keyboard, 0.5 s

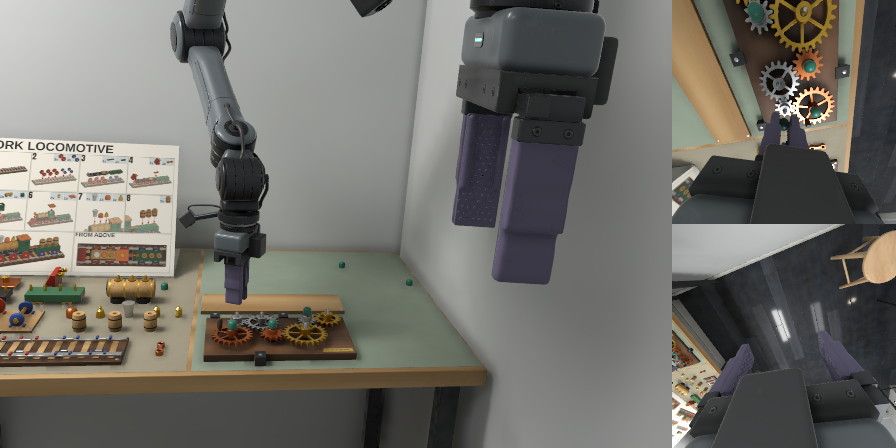R 103 100 355, 0 100 0, 2 0 -100, 94. L -143 434 1013, 0 100 0, -22 0 -98, 14. Base. Camera 514, 2 28 96, 100 -7 0

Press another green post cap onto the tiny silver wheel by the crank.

L> d2 f8 s2 x14
